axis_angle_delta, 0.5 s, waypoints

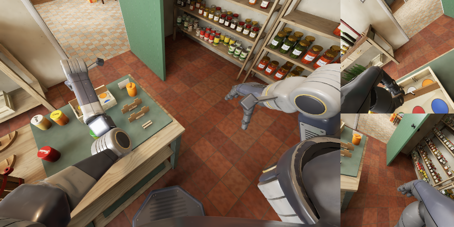R 329 -274 1049, 0 0 -100, 100 0 0, 96, tips 15 -12 123, 21 106 124, 4 106 125, -13 107 122, -28 104 102. L 656 302 903, -1 4 -100, -78 -62 -2, 0, tips 14 -38 124, 23 -50 126, 6 -54 124, -10 -43 56, -21 -40 54. Base. Camera 104 -14 1429, 55 -10 -83, -18 -98 0

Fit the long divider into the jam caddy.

right position: 0.0 0.0 0.0; rotation: -0.49 -0.87 0.02 0.1
left position: 0.2 0.5 -1.1; rotation: 0.84 0.31 0.46 1.1; thumb: 0.3 -1.2 -0.4; index: -0.1 0.2 -0.1; middle: 0.0 0.3 -0.1; ring: 0.0 0.0 0.0; little: 0.1 0.0 0.0
base: 0.0 0.0 0.0
